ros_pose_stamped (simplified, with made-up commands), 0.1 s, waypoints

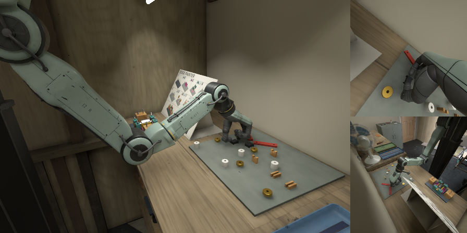R 679 237 846, -7 -2 -100, 95 29 -7, 15, tips 22 31 128, 23 79 130, 8 52 89, -13 48 80. Base. Camera 383 -501 1277, 6 93 -37, 99 -9 -7
pose: {position: {x: 0.6789, y: 0.2365, z: 0.8464}, orientation: {x: -0.596, y: -0.802, z: 0.028, w: 0.022}}
gripper: {position: 0.0150}
thumb: {thumb_x: 0.0222, thumb_y: 0.0313, thumb_z: 0.1284}
index: {index_x: 0.0234, index_y: 0.0789, index_z: 0.1303}
middle: {middle_x: 0.0083, middle_y: 0.0520, middle_z: 0.0891}
ring: {ring_x: -0.0133, ring_y: 0.0483, ring_z: 0.0802}
base: {forward: 0.0000, left: 0.0000, turn_left: 0.000}

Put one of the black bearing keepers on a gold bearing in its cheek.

pose: {position: {x: 0.6784, y: 0.2370, z: 0.8449}, orientation: {x: -0.598, y: -0.801, z: 0.029, w: 0.019}}
gripper: {position: 0.0087}
thumb: {thumb_x: 0.0222, thumb_y: 0.0353, thumb_z: 0.1284}
index: {index_x: 0.0236, index_y: 0.0725, index_z: 0.1303}
middle: {middle_x: 0.0083, middle_y: 0.0520, middle_z: 0.0892}
ring: {ring_x: -0.0133, ring_y: 0.0476, ring_z: 0.0797}
base: {forward: 0.0000, left: -0.0001, turn_left: 0.000}
